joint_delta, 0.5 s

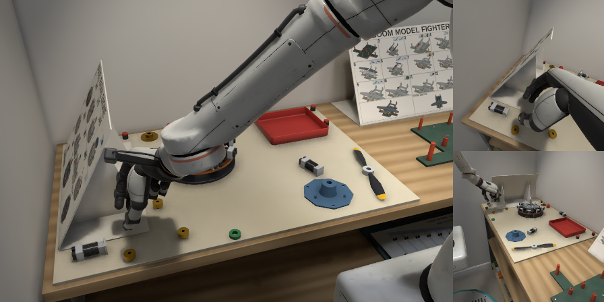R joints -60 17 118 -87 29 130, 439 516 96, 7 38 -92, 100 0 7, 39, tips 21 36 177, 34 97 178, 9 97 178, -14 57 94, -30 56 85. Torso joints 508. Base. Camera -244 506 628, 82 -24 -52, -30 -95 -2

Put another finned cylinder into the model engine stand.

R459529483471538566501t499500500r500500500l501500499 B500500500
